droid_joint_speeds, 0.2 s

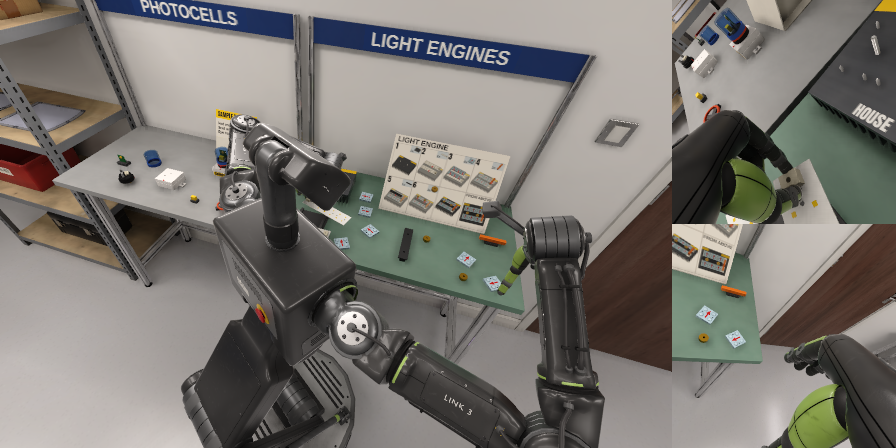R joints 119 79 -73 119 93 -98 41, 373 -339 347, 0 1 -100, 100 0 0, 96, tips 15 -12 123, 21 106 124, 4 106 125, -13 107 122, -28 104 102. L joints 104 64 -116 118 77 -109 160, 363 380 76, 0 -1 -100, 30 -96 1, 4, tips 15 -33 124, 16 -59 125, 6 -45 63, -10 -43 56, -22 -42 51. Torso joints 422. Base. Camera -193 -386 870, 48 52 -70, 77 -64 5

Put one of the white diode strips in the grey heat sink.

[0.00, 0.01, 0.00, 0.00, 0.00, 0.01, -0.01, 0.00, 0.000, 0.000, 0.000, 0.000, 0.000, 0.000, 0.000, 0.000, 0.000, 0.000, 0.000, 0.000, 0.000, 0.000, 0.000, 0.00, -0.01, 0.00, 0.00, 0.00, 0.00, 0.00, 1.00, 0.000, 0.000, 0.000, 0.000, 0.000, 0.000, 0.000, 0.000, 0.000, 0.000, 0.000, 0.000, 0.000, 0.000, 0.000, 0.000, -0.082, 0.115, -0.51]
